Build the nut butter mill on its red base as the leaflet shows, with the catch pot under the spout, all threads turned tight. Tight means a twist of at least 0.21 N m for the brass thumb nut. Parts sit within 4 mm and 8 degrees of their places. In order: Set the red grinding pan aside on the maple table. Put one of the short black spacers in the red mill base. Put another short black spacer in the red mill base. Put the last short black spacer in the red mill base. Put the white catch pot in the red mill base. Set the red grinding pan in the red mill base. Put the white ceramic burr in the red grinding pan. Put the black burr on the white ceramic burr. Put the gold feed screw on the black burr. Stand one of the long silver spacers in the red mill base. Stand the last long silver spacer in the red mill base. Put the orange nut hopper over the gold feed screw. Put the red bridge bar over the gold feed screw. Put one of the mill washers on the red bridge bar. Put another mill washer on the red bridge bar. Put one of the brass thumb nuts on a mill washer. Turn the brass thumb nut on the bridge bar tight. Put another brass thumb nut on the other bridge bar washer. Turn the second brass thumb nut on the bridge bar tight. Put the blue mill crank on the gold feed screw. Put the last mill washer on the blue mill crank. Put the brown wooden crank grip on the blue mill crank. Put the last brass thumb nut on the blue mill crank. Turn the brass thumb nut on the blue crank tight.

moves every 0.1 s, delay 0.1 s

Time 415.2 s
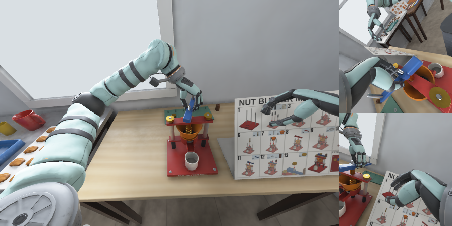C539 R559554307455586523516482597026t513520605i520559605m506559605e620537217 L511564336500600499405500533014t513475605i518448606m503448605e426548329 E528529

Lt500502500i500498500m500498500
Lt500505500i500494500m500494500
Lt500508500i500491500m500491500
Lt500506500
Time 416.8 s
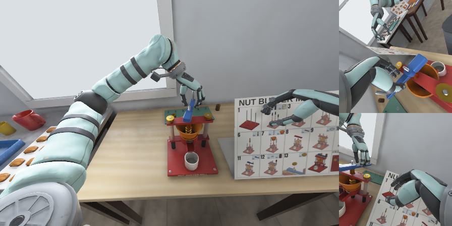C539 R559554307455586523516482597026t513520605i520559605m506559605e621537217 L513560341500600499406500533023t513479605i518443606m503442605e431546330 E528529

L507495525i500499500
L506496519
L504497513
L501498506
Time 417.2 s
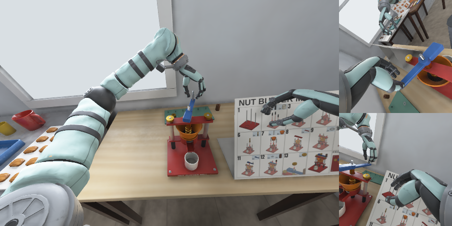C539 R559554307455586523516482597026t513520605i520559605m506559605e620537217 L516558350500600499406500533022t513478605i518443605m503443605e437545330 E528529

hold
hold
L500498499
hold
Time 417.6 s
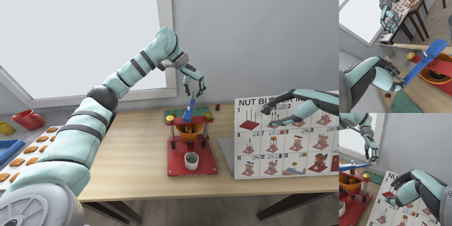C539 R559554307455586523516482597026t513520605i520559605m506559605e620537217 L516558352500600500406500533022t513478605i518443606m503443605e438545330 E528529

Lt500497500i500504500m500503500
Lt500494500i500506500m500505500
Li500506500m500505500
Lt500495500i500506500m500505500
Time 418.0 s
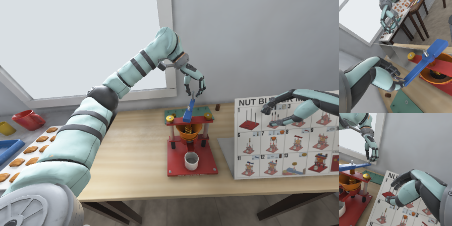C539 R559554307455586523516482597026t513520605i520559605m506559605e620537217 L517558352500600500405500533015t513474605i518447606m503447605e438544330 E528529

Lt500495500i500506500m500505500
Lt500495500i500506500m500505500
Lt500495500i500507500m500506500
Lt500499499i500502499m500506499
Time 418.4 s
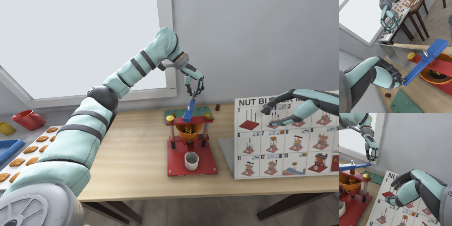C539 R559554307455586523516482597026t513520605i520559605m506559605e620537217 L517558352500600500405500533004t513470605i518453606m503452606e438544330 E528529

Lt500497499i499504499m500501500
Lt501492498i499506498m500500499
Lt501488496i499509497m500500499
Lt501487495i499510496m500502498
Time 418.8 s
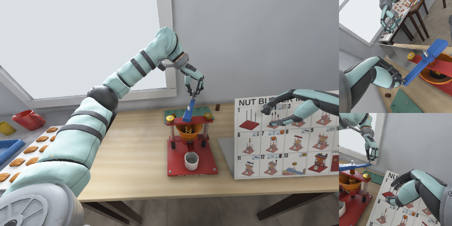C539 R559554307455586523516482597026t513520605i520559605m506559605e620537217 L517558352500600500405500533002t513469605i518454606m503455605e438544331 E528529

L501499499t501488496
L508499496i499511496
L517498490m500501500
L524498482
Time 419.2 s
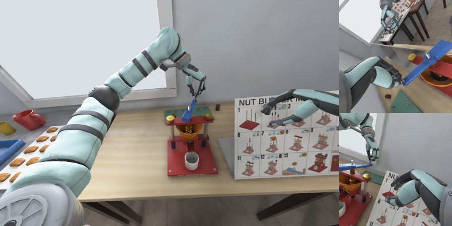C539 R559554307455586523516482597026t513520605i520559605m506559605e621537217 L521558351500600500405500533000t512467604i518454606m503457604e441544331 E528529

L528499474
L524499467
L517499465
L510498470
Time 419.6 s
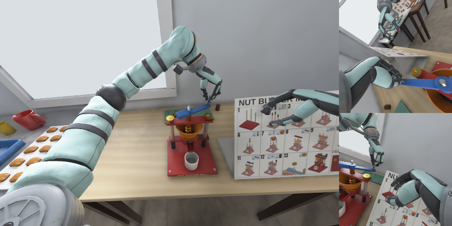C539 R559554307455586523516482597026t513520605i520559605m506559605e620537217 L530558339499600500405499533000t509467604i518457606m503457604e445544331 E528529

L505498478
L502498487
hold
hold
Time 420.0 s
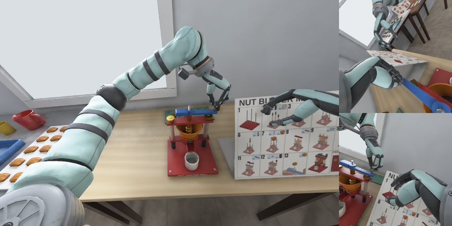C539 R559554307455586523516482597026t513520605i520559605m506559605e621537217 L532558332500600500405500533000t507467604i518459605m503456604e446544331 E528529

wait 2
Lt506491497i499503498m500500499
Lt506499499i500495500m500495500
Lt506509501i500486502m500490501
Lt505511500i500485501m500488501
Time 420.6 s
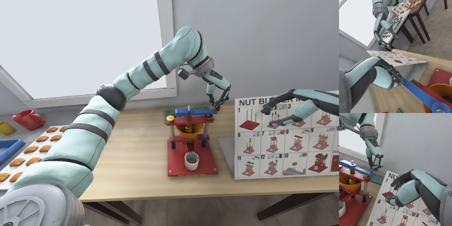C539 R559554307455586523516482597026t513520605i520559605m506559605e621537217 L532558332500600500406500533000t507468604i518459604m503455604e446544331 E528529

Lt503511500i500485500m500491501
Lt501506500i500493500
Li500497500
hold
